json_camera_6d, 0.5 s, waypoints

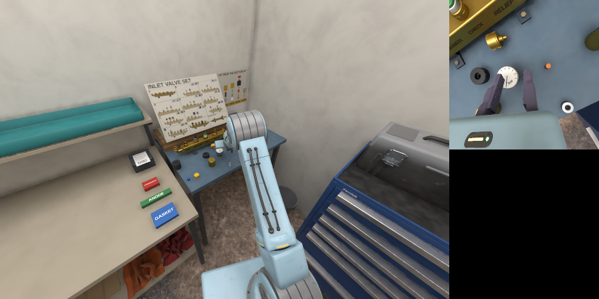R 8 -26 935, -18 16 97, 96 -17 21, 35. Head -13 38. Camera 1460, 0 -78 -62
{"arm": {"position": [0.008, -0.026, 0.935], "rotation": [-0.195, -0.972, 0.128, 0.964, -0.167, 0.207], "gripper": 0.035}, "head": [-0.228, 0.669]}

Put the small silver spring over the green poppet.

{"arm": {"position": [0.049, 0.054, 0.885], "rotation": [-0.205, -0.963, 0.177, 0.964, -0.168, 0.206], "gripper": 0.035}, "head": [-0.228, 0.666]}
